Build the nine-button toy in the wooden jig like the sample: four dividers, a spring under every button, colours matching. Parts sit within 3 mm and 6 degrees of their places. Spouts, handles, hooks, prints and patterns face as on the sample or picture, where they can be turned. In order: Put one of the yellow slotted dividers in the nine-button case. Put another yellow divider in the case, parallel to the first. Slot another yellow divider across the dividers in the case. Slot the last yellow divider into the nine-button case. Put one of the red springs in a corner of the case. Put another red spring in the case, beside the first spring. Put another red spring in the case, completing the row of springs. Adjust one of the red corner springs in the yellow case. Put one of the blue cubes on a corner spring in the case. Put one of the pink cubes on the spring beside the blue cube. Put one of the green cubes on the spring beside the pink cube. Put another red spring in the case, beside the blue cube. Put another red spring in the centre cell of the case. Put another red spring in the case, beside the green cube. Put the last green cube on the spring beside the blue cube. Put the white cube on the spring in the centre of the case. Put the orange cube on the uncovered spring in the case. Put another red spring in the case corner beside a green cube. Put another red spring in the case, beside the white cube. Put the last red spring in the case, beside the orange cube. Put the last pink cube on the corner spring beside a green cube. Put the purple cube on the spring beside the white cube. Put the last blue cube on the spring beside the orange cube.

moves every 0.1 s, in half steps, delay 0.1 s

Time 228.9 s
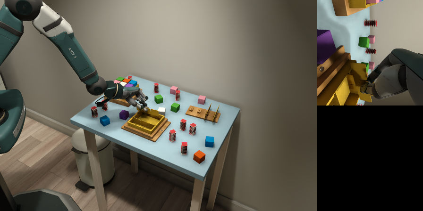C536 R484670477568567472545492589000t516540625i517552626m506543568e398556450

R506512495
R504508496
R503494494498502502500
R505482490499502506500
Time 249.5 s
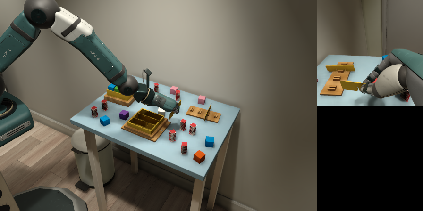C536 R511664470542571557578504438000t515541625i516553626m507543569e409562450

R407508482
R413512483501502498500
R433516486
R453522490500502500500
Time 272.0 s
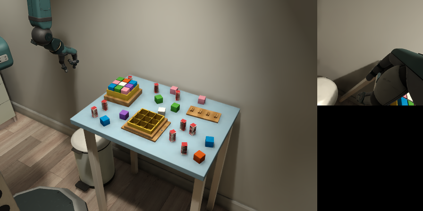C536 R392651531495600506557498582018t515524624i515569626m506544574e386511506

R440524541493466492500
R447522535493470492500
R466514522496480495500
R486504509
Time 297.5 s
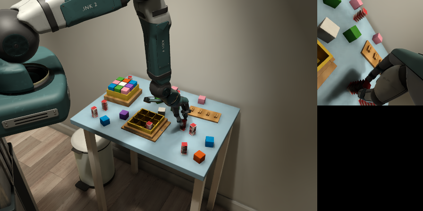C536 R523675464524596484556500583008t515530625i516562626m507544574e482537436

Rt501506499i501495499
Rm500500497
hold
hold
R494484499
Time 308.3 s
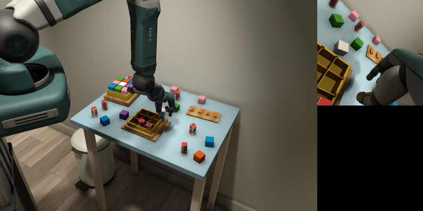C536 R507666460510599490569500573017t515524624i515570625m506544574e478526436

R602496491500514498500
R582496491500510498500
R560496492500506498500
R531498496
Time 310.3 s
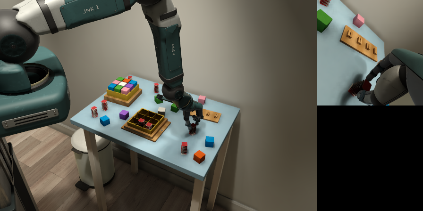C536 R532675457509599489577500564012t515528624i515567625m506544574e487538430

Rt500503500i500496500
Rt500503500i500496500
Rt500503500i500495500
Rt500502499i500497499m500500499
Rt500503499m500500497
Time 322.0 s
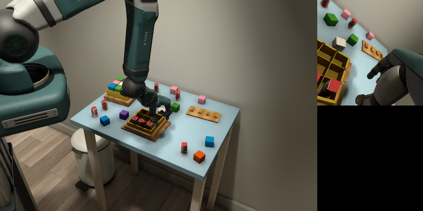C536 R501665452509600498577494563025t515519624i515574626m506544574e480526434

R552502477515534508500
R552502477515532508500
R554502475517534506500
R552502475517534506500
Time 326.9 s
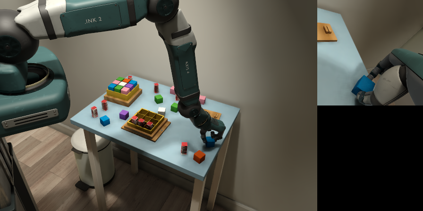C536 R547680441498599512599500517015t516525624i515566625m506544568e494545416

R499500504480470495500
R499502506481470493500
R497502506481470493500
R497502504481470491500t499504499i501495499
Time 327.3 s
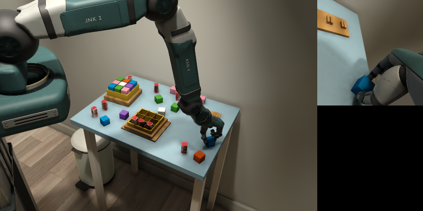C536 R547680441501600497592500538015t516525624i515566625m506544568e494544418

R497502504481470489500
R496502503481472489500
R496502503481472487500
R496502501481472487500
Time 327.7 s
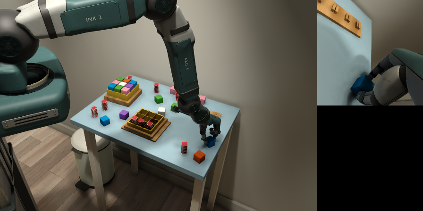C536 R547679441511598485582500557015t515525624i515566625m506544568e493544419

R496502501482472485500
R496502501484472484500
R496502501484472484500
R496504501484474482500
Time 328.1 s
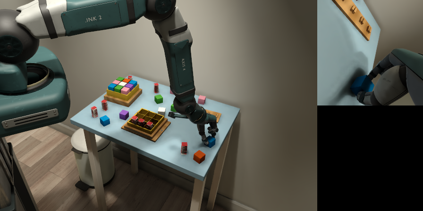C536 R547679441526594476568500573015t515525624i515566625m506544568e493544420

R496504501485474480500
R494502501485476478500
R494502501485476478500
R496504499487480480500
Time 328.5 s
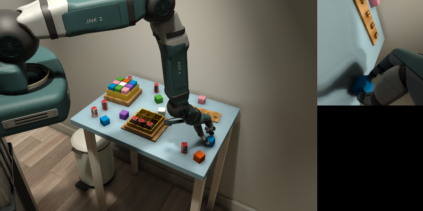C536 R547680442544585472554500584015t514525624i515566625m506544568e492546422

R498504500492488487500
R494492501
R483476504502500500500
R462464511505502505500
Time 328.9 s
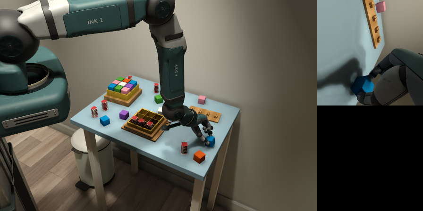C536 R546679442553580472547500588015t514525624i515566625m506544568e492548423

R433464517509504511500
R414468521512504516500
R406470524512504516500
R402470523512504518500
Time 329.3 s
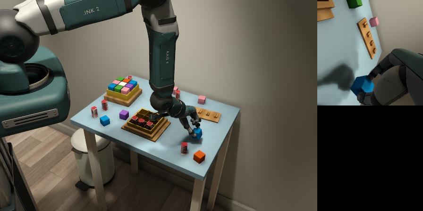C536 R531671446545586477549498587015t514525624i515566625m506544568e489538426

R402470525512504518500
R402472525512502518500
R402474525510502517500
R404476526508500519500
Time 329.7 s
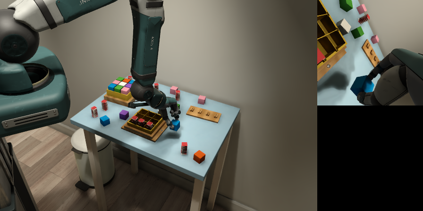C536 R509665451534593484551497586015t514525624i515566625m506544568e482529433

R406480526508500519500
R420490522506500515500
R441502516505500511500
R462510511503500508500
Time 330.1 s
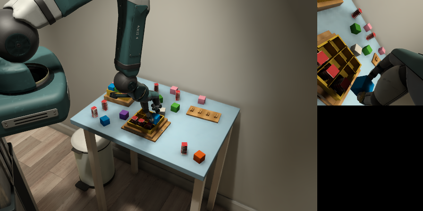C536 R491662455523597488551498586015t514525624i515566625m506544568e474523439

hold
R496502503
hold
hold
R500506500500498498500
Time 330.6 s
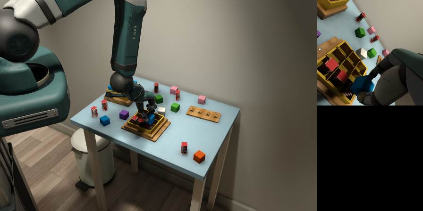C536 R488664457520597489551499586015t514525624i515566625m506544568e472524442

R500514500499496496500
R500522500499496496500t501504500
R498528500
R498526500
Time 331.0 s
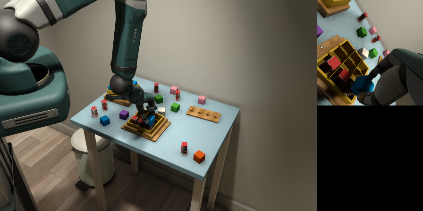C536 R488666457522597489549498587015t514525624i515566625m506544568e473527443

R498520500500500500500
R498518500
R498518502
R498512502
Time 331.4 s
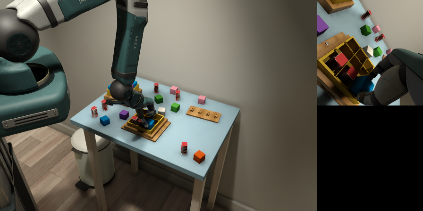C536 R487671457522597489549498587015t515525625i515566625m506544568e474532444

R496506501500498500500
hold
R500498500
hold
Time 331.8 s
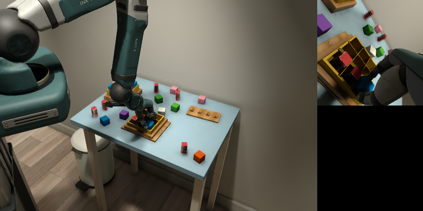C536 R487673457523597489549498587015t515525625i515566625m506544568e474534445

R504500501
hold
hold
hold
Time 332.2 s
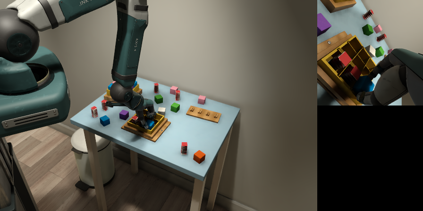C536 R487673457523597489549498587015t515525625i515566625m506544568e474534445

hold
Rt501502500i500498500
Rt500499500i500499500
Rt500498500i500502500
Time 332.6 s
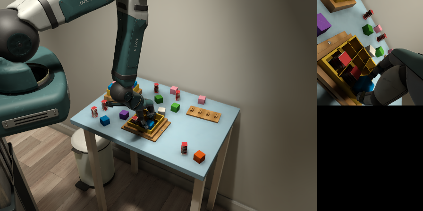C536 R487673457523597489549498587016t515524625i515566625m506544568e474534445

Rt500496500i500504500
Rt500496500i500504500
Rt500498500i500504500m500500501
Rm500500502
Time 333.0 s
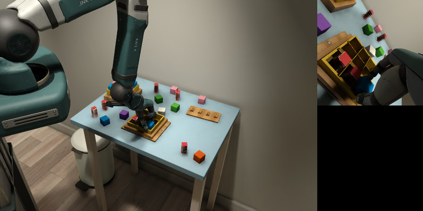C536 R487673457523597489549498587021t515521625i515570626m506544568e474534445

Rt500501500
Rm500500505
Rm500500502
Rm500500502
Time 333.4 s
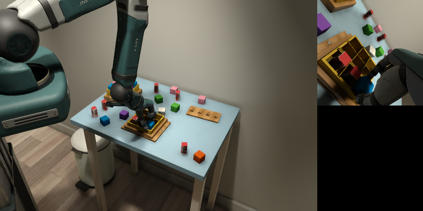C536 R487673457523597489549498587022t515521625i515572626m506544572e474534445

Rm500500502
hold
R502488500t500498500i500503500
R504466503
R522460519500500500500i500502500
R549468543498498498500
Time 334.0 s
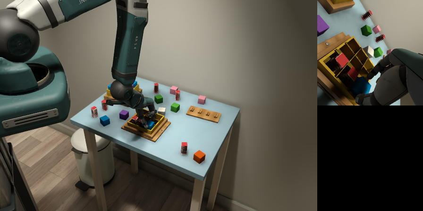C536 R488670457523597489549498587024t515520625i515574626m506544574e474531444

R568484562498496498500
R577496571499494496500
R579504573499494496500
R577506573499494496500
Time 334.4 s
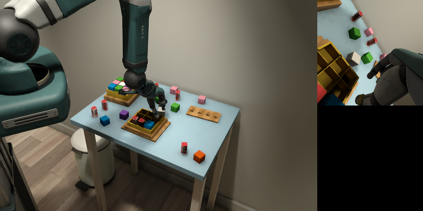C536 R501666469525596489546499589025t515519625i515575626m506544574e473526443

R577506573499494496500
R577506573499494496500
R579506575499494496500
R577506573499494496500
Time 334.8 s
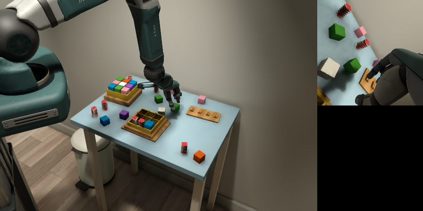C536 R517667484528595488543499590025t515519625i515575626m506544574e474532445

R577508573499494496500
R577508573499496496500
R575506573499496496500
R572506568499494496500
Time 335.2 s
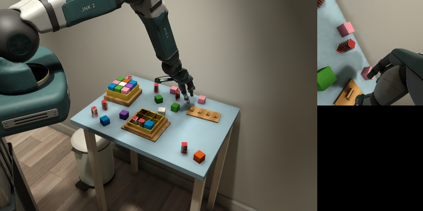C536 R534669500531594487539500592025t515519625i515575626m506544574e476543446

R563506559499496496500
R548504547501496496500
R530502530
hold
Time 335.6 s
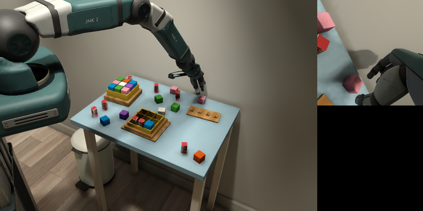C536 R548670512533593486536501593025t515519625i515575626m506544574e477558447

R502500502
hold
R500500500500500500500
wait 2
R500512500500498498500
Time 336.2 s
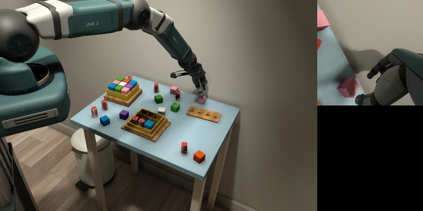C536 R549670514534593487536500593025t515519625i515575626m506544574e476561447

R500526500
R500536500498498498500
R498536498
R498530498500498498500
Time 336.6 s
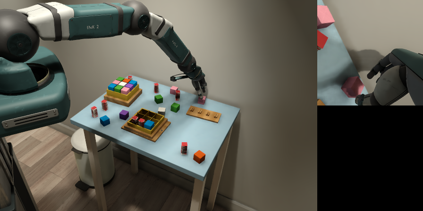C536 R549674514535593487535500594025t515519625i515575626m506544574e476566447

R500522500
R500512500
hold
hold
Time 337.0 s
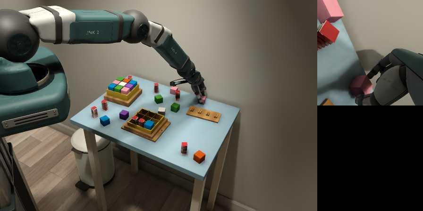C536 R549679513536592487534500594025t515519625i515575626m506544574e476571447

Rt501507500i500494500
hold
hold
R500500500t500505500i500494500
Rt500505500i500494500
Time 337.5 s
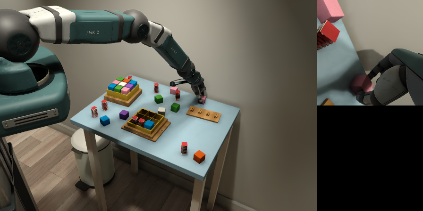C536 R549679513536592487534500594016t516525625i515570626m506544574e476571447

Rt500502499i500498499
Rt500504499i500496499m500500498
Rm500500497
Rt500506499i500494499
Rm500500497
hold
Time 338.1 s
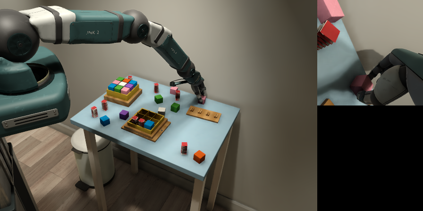C536 R549679514536592487534500594014t515526625i515568626m506544572e476571447

R500500500500502502500m500500497
R502500500503510508500
R504500501506520517500
R504500499510526519500
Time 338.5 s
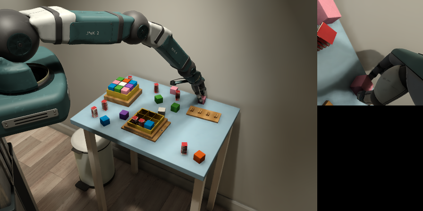C536 R549679514531594487539500592014t515527625i515568626m507544569e476572446

R504500499510526519500
R504500499510526517500
R504500497512526518500
R504500497512528516500
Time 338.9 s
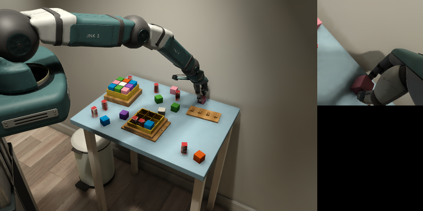C536 R549679514515598490556500583014t515527625i515568626m507544568e476574445

R504500497512528516500
R503502496512526514500
R503502496514526514500
R503502496514528514500
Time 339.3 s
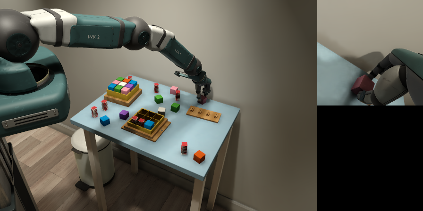C536 R550679513503600497571500571014t514527625i515568626m507544568e477575444

R503502496514528514500
R501502496517528512500
R501502496515526510500
R500502498511518508500
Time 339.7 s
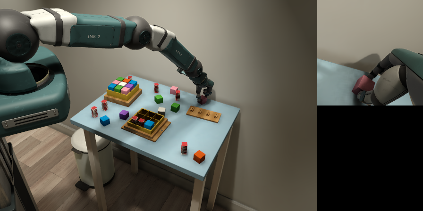C536 R550680513494599509584500554014t515527625i515568626m507544568e477575444

R500498498506510503500
R491484493502502500500
R476472483500498498500
R450468465497492496500
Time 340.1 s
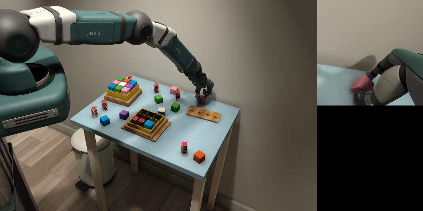C536 R548678512493599513587500549014t515527625i515568626m507544568e478571444

R428472448493486495500
R415476440491482493500
R409478438491482493500
R407480437491482493500
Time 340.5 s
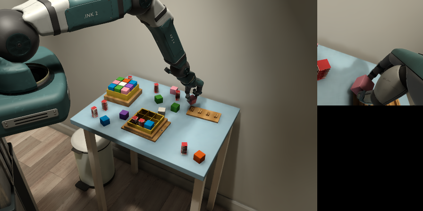C536 R534672501497600508582498558014t515527625i515568626m507544568e478549445

R409480438489480492500
R409480438489480492500
R409482438491482493500
R409482438491482493500
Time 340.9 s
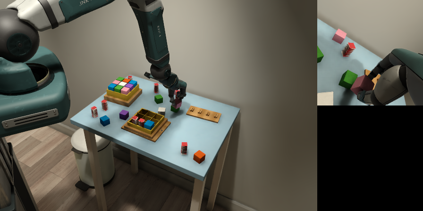C536 R515667487502600502573497568014t515527625i515568626m507544568e475534444

R409482438491480493500
R409480438491480493500
R411482438491480493500
R413486438491480493500
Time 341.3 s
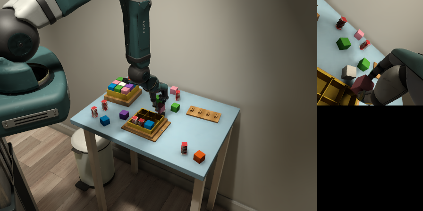C536 R496663473509600497563497578014t515527625i515568626m507544568e471525444

R419492443491480493500
R435502455493484493500
R458512470495488495500
R478512487
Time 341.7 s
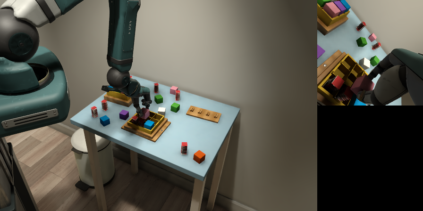C536 R481662462515599493552498585014t515527625i515568626m507544568e468522445

hold
hold
R500500500
R500502500
R502508500
